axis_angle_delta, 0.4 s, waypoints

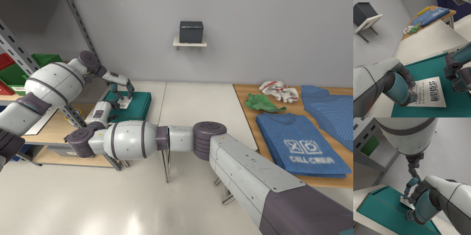R 698 330 92, 67 -5 -74, 74 -6 67, 20, tips 22 38 153, 30 78 155, 6 78 155. L 841 312 80, 1 0 -100, -32 95 0, 18, tips 21 -39 153, 30 -77 155, 6 -77 154. Base. Head 0 48. Camera 215 0 585, 67 0 -74, 0 -100 0

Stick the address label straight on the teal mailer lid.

right position: -2.8 0.5 -1.2; rotation: -0.22 -0.98 0.03 3.6; gripper: 1.5; thumb: 0.0 0.1 0.0; index: 0.0 -0.2 0.0; middle: 0.0 -0.1 0.0
left position: 0.0 0.1 -0.5; rotation: 0.98 0.07 0.18 0.1; gripper: 1.9; thumb: 0.0 0.1 0.0; index: 0.0 -0.1 0.1; middle: 0.0 0.0 0.0
base: 0.0 0.0 0.0
